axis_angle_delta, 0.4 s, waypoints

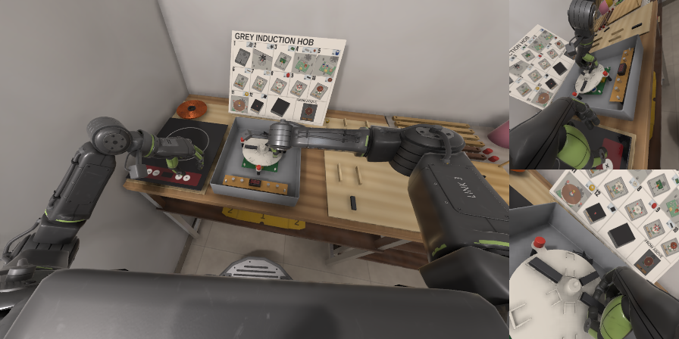R 544 -58 40, 4 -5 -100, 99 -13 5, 3, tips 18 33 106, 19 58 108, 7 45 62, -10 43 55, -22 42 51. L 399 224 108, 3 -1 -100, -59 81 -3, 37, tips 15 -21 124, 23 -73 125, 7 -72 125, -10 -40 66, -22 -39 60. Base. Head 3 55. Camera 95 5 551, 57 3 -82, 5 -100 0

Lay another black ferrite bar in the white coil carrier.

right position: 0.0 0.0 -0.1; rotation: -0.41 -0.71 0.57 0.1; gripper: 1.4; thumb: 0.0 -0.8 0.1; index: -0.1 0.9 0.0; middle: 0.0 -0.1 0.5; ring: 0.0 -0.2 0.3; little: 0.0 -0.2 0.2
left position: 0.0 0.0 0.0; gripper: 3.7; thumb: 0.0 0.0 0.0; index: 0.0 -0.1 0.0; middle: 0.0 0.0 0.0; ring: 0.0 0.0 0.0; little: 0.0 0.0 0.0
base: 0.0 0.0 0.0
